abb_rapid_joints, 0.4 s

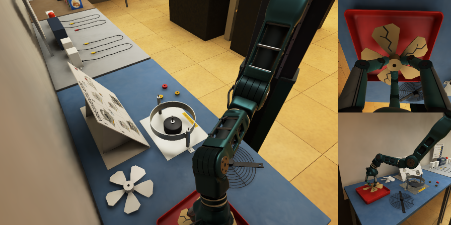R joints 2 26 69 27 -66 135, 581 30 84, 0 0 -100, -78 -62 0, 28, tips 0 -23 152, 20 11 152, -19 11 151. Torso joints 841. Base. Camera 760 40 717, -57 -39 -72, -53 85 -4
MoveAbsJ [1.9,26.4,69.1,27.3,-65.8,134.9], vmax, fine, tool0;
g_MoveTo 28.0;
Set_thumb [0.0,-22.6,151.7];
Set_index [19.8,11.4,151.7];
Set_middle [-18.5,10.7,151.3];
Set_torso [841.0];
Set_base [0.0,0.0,0.0];

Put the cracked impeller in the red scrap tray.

MoveAbsJ [1.3,26.5,64.6,27.5,-60.9,133.3], vmax, fine, tool0;
g_MoveTo 13.2;
Set_thumb [0.0,-1.6,140.8];
Set_index [-2.2,-7.6,136.7];
Set_middle [3.5,-5.3,137.3];
